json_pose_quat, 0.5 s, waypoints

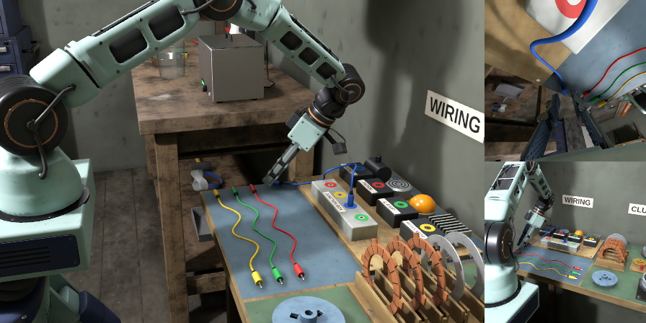R 502 245 30, -45 32 -83, -58 -82 0, 28. Base. Camera 190 -764 516, 21 90 -39, 97 -23 -1
{"arm": {"position": [0.502, 0.245, 0.030], "rotation": [0.087, -0.913, 0.289, 0.276], "gripper": 0.028}, "base": [0.000, 0.000, 0.000]}

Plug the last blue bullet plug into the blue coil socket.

{"arm": {"position": [0.531, 0.237, 0.051], "rotation": [0.087, -0.913, 0.289, 0.274], "gripper": 0.040}}
